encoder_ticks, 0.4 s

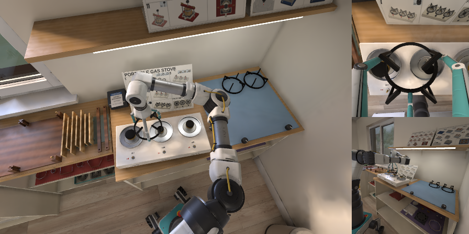R joints 96 47 -75 95 -89 104 17, 549 -187 944, -1 0 -100, -86 -51 1, 154, tips 0 -82 201, 72 41 201, -74 42 200. Torso joints 258. Base. Head -39 60. Camera 135 -51 1765, 38 -31 -87, -63 -77 0
3144,2579,1189,3127,1033,3236,2244,154,0,-82,201,72,41,201,-74,42,200,258,0,0,2048,1600,2733

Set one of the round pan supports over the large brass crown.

3156,2421,1177,3018,1011,3231,2297,139,-1,-64,203,44,29,204,-43,26,204,258,0,0,2048,1600,2733
